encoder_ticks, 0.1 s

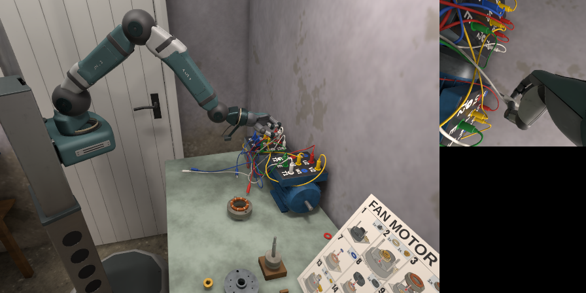R joints 41 45 102 -42 -72, 583 -483 239, 18 -91 -38, 98 16 8, 0, tips 17 36 107, 18 57 109, 6 46 62. Torso joints 754. Base. Camera -112 -967 657, 56 67 -49, 75 -66 -3
2509,2563,3206,1565,1224,0,17,36,107,18,57,109,6,46,62,754,0,0,2048

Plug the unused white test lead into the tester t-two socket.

2535,2581,3193,1560,1223,0,18,43,103,20,49,105,6,46,62,754,0,0,2048
